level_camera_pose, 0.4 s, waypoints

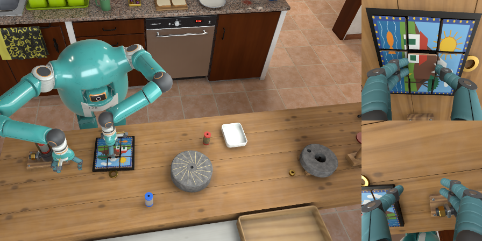R -456 1261 758, 0 100 0, -100 0 -8, 75, tips 0 -47 145, 12 46 146, -12 46 147. L -277 1301 893, 1 100 0, 7 0 -100, 52, tips 0 35 145, 12 -34 147, -12 -33 147. Base. Camera 1338, 3 76 64, 100 -4 0
R386815439500600500400500492075t500500500i500500500m500500500 L431825473501600500507500400052t500500500i500500500m500500500 B500500500

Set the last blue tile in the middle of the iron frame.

R386815439500600500400500492076 L431826473501600500507500400038t500499500i500501500m500501500
